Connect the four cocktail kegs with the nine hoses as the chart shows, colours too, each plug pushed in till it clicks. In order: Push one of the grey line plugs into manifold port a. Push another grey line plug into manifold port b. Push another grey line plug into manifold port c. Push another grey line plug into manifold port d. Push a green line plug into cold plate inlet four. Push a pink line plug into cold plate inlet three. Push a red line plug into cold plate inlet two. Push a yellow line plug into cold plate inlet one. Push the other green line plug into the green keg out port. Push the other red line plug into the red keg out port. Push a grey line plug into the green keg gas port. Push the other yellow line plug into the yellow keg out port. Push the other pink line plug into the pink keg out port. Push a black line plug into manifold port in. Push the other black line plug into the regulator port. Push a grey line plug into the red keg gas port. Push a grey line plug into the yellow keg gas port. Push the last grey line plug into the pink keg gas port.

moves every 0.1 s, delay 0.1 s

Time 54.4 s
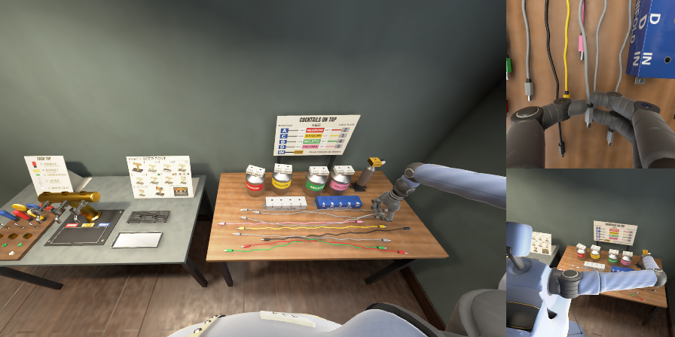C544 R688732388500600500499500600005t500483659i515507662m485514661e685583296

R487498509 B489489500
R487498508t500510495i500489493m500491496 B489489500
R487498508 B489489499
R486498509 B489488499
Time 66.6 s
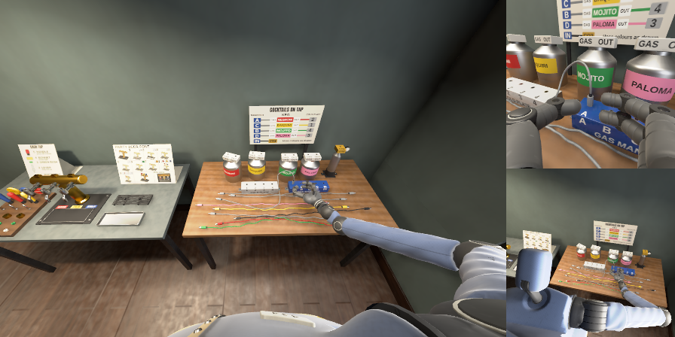C545 R579721431462521590592501539028t500474659i515525660m485524660e668634288

R510476473492495487500
R509474480490494485500
R510473485490494485500
R516480490490493485500
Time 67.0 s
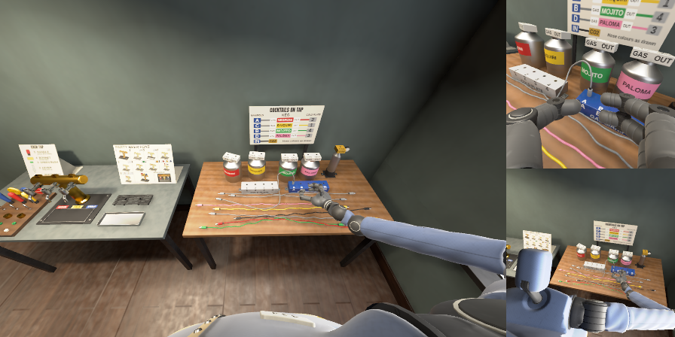C544 R585712419462536585589490544028t500474659i515524660m485524660e680616282

R523489493490492485500
R527497495489492485500
R528501496489492485500
R527502494489492485500
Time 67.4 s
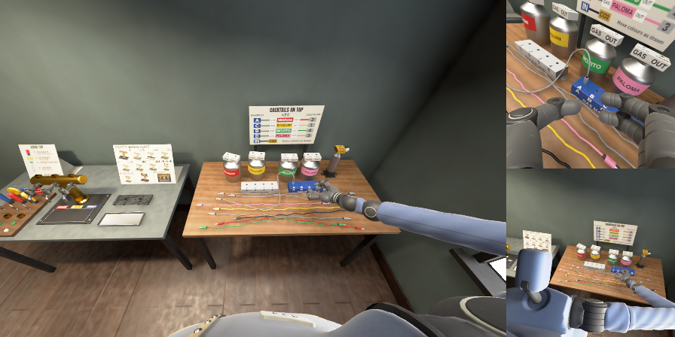C544 R594708415465556575581477555028t500474659i515524660m485524660e687600281

R526503492489492486500
R525503490488491486500e503483506
R524503489488491486500e501486509
R525503489488491486500e500489509
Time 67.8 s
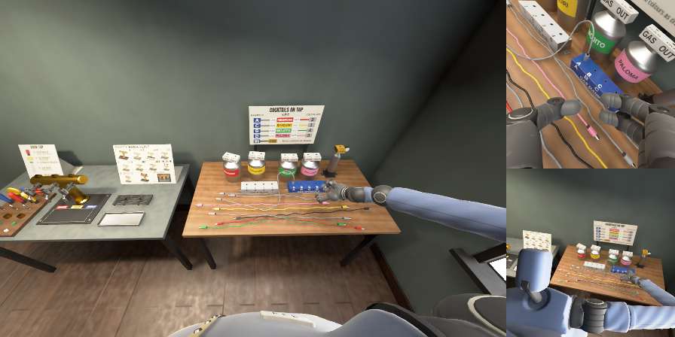C544 R606710412470573561567471568028t500474659i515524660m485524660e689592281

R525504487488490487500
R525504486488490487500
R525504485488490487500
R524504484488489488500
